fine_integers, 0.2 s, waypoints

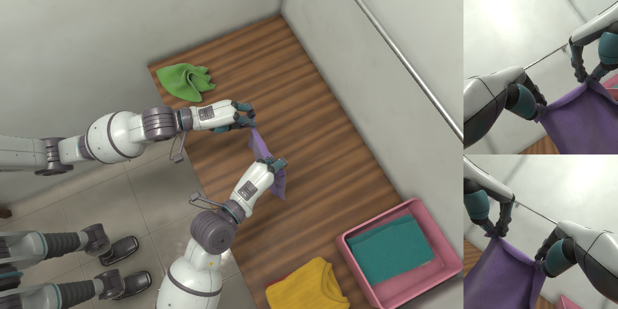R 745 -64 290, 70 24 -67, 63 21 74, 2, tips 20 44 153, 29 64 155, 6 68 156. L 742 82 291, 72 -16 -67, -66 14 -74, 0, tips 20 -47 154, 30 -63 155, 5 -59 154. Base. Camera 529 -256 1148, 14 30 -94, 90 -43 0
74473,-6353,28996,14641,20308,9055,161,2010,4355,15318,2937,6355,15507,585,6757,15629,74245,8166,29088,-15590,19331,-8589,0,2030,-4749,15370,3003,-6301,15506,473,-5906,15355,0,0,0

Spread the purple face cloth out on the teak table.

74471,-6356,29010,14643,20296,9062,0,2555,7656,13987,2824,4049,14415,676,5393,14908,74224,8183,29082,-15583,19332,-8592,13,2497,-8176,13856,2830,-3924,14414,659,-5054,14876,1,-2,0
